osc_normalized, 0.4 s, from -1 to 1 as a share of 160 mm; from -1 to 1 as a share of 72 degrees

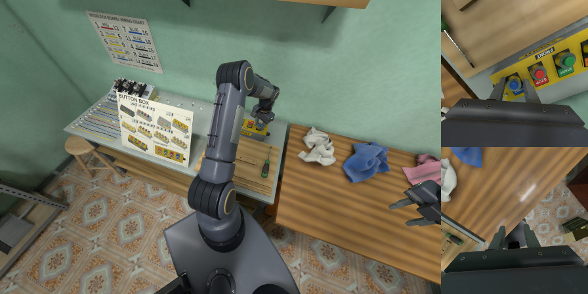R 523 -117 1036, 0 0 -100, -8 -100 0, 39. L 504 478 860, 0 -1 -100, -13 99 0, 38. Base. Head 60 55. Camera 9 64 1531, 29 49 -82, 86 -50 0

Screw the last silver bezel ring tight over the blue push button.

[0.001, -0.003, -0.001, 0.000, 0.000, 0.000, 0.29, 0.002, -0.003, 0.002, 0.004, 0.001, 0.176, 1.00, 0.000, 0.000, 0.000, 0.000, 0.000]
